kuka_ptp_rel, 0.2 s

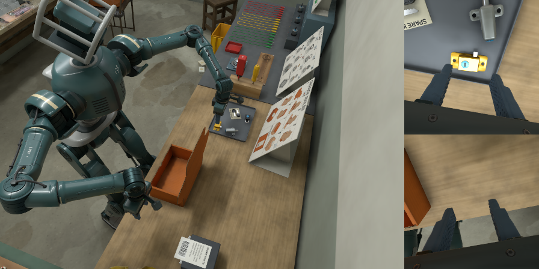R joints 103 57 -109 107 -84 80 -141, 442 -272 135, -1 1 -100, 15 -99 -1, 48. L joints 96 60 -111 96 91 -75 44, 466 335 77, -1 2 -100, 14 -99 -2, 54. Torso joints 380. Base. Camera 804 -584 1100, -27 58 -77, 88 47 5

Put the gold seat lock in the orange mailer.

L: PTP_REL {A1 -1.98, A2 0.00, A3 -0.38, A4 -0.38, A5 -1.09, A6 1.96, A7 2.71}
